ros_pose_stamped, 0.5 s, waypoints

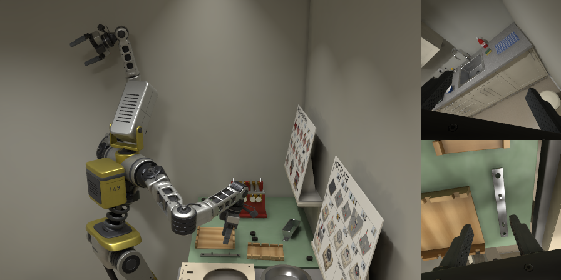R 231 -433 936, -19 16 -97, -58 -81 -2, 55. L -22 277 1625, -78 46 -42, 59 31 -75, 110. Base. Camera -745 -1627 1806, 58 76 -29, 79 -61 -1
right_pose: {position: {x: 0.2306, y: -0.4335, z: 0.9360}, orientation: {x: -0.946, y: 0.301, z: 0.114, w: 0.046}}
right_gripper: {position: 0.0549}
left_pose: {position: {x: -0.0216, y: 0.2767, z: 1.6245}, orientation: {x: -0.575, y: -0.615, z: 0.115, w: 0.527}}
left_gripper: {position: 0.1100}
base: {forward: 0.0000, left: 0.0000, turn_left: 0.000}

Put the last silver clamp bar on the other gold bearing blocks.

right_pose: {position: {x: 0.2146, y: -0.4454, z: 0.9285}, orientation: {x: -0.932, y: 0.339, z: 0.117, w: 0.047}}
left_pose: {position: {x: -0.0217, y: 0.2764, z: 1.6245}, orientation: {x: -0.578, y: -0.612, z: 0.113, w: 0.528}}
